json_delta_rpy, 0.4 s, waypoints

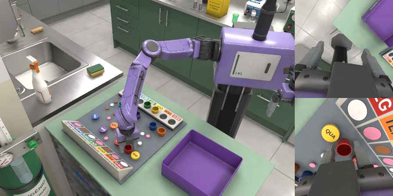R 533 -534 927, -1 0 -100, 46 -89 0, 48. L 487 44 1206, 0 0 -100, 0 -100 0, 94. Base. Camera 1191 -340 1845, -73 -12 -67, -17 98 1

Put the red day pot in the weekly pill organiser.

{"right": {"position": {"x": -0.3, "y": 0.4, "z": -3.2}, "rotation": {"roll": 0.0, "pitch": 0.1, "yaw": -0.6}, "grip": 0.35}, "left": {"position": {"x": -0.1, "y": 0.4, "z": 0.0}}, "base": {"forward": 0.5, "left": 0.0, "turn_left": -0.1}}
